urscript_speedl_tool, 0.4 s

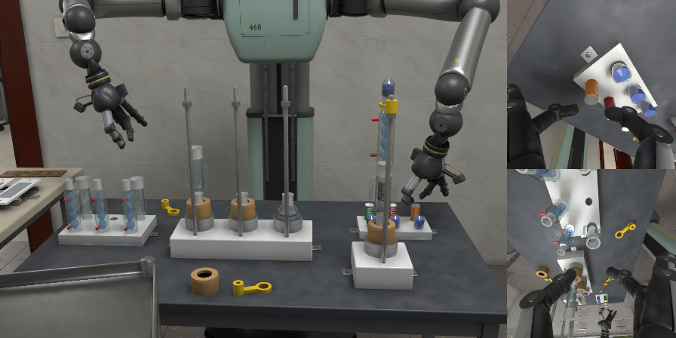R -341 355 1393, 34 94 -5, 15 -1 99, 45, tips 0 -32 145, 23 97 134, 0 31 146, -23 101 131. L 411 535 1361, -19 96 22, -77 -1 -63, 34, tips 0 27 129, 23 -101 130, 0 -25 130, -23 -103 129. Base. Camera 611, -1 31 95, 100 3 0

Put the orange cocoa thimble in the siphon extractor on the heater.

speedl(in_tool([0.231, 0.003, -0.015, -0.15, 0.02, -0.42]), a=5) # right
rq_move(163) # right
set_thumb([0.000, 0.000, 0.000]) # right
set_index([0.000, -0.001, 0.003]) # right
set_middle([0.000, 0.000, 0.000]) # right
set_ring([0.000, 0.000, 0.000]) # right
speedl(in_tool([0.000, 0.000, 0.000, 0.00, 0.00, 0.00]), a=5) # left
rq_move(185) # left
set_thumb([0.000, 0.000, 0.000]) # left
set_index([0.000, 0.000, 0.000]) # left
set_middle([0.000, 0.000, 0.000]) # left
set_ring([0.000, 0.000, 0.000]) # left
set_base([0.000, 0.000, 0.000])
